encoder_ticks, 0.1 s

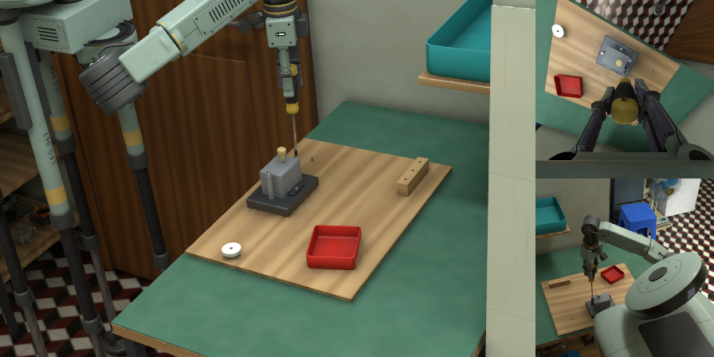R joints 51 110 -63 103 -63 110 -144, 646 39 257, 0 0 -100, -44 90 0, 31. Torso joints 609. Base. Camera 1503 -1283 1008, -49 70 -52, 85 52 -11
2626,3296,1332,3220,1328,3301,408,31,609,0,0,2048

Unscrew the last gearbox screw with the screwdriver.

2627,3294,1330,3222,1326,3298,409,0,609,0,0,2048
